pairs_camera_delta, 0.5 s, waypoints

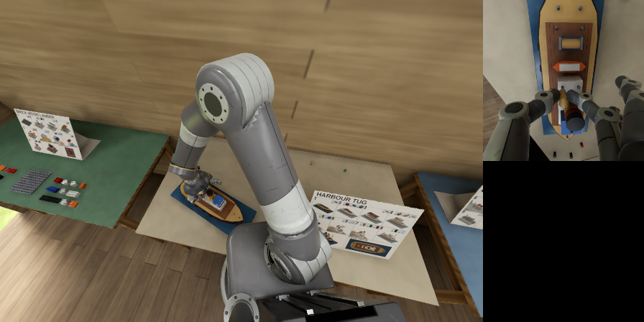R -192 159 835, 4 52 85, 58 -71 41, 8, tips 0 -17 176, 30 94 177, 0 14 178, -30 94 176. Base. Camera 926, 0 -57 -82

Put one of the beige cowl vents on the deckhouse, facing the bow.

position x=+0 y=+5 z=+10 grip=-8 thumb thumb_x=+0 thumb_y=+5 thumb_z=-2 index index_x=+0 index_y=+7 index_z=-3 middle middle_x=+0 middle_y=-7 middle_z=-3 ring ring_x=+0 ring_y=+6 ring_z=-3 | base forward=+0 left=+0 turn_left=+0.0
